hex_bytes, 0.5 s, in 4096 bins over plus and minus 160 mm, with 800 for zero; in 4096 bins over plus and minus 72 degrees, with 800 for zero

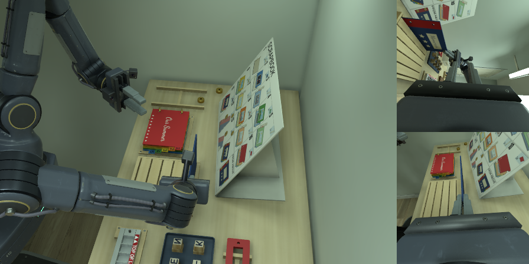R -9 841 776, 9 55 83, 99 0 -11, 3. L -139 750 956, 69 0 -72, 0 -100 0, 26. Base. Camera 966, 1 66 75, 100 -2 0

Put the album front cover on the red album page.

9E57A76BA84185C907FFF800800800800800800C41800800800
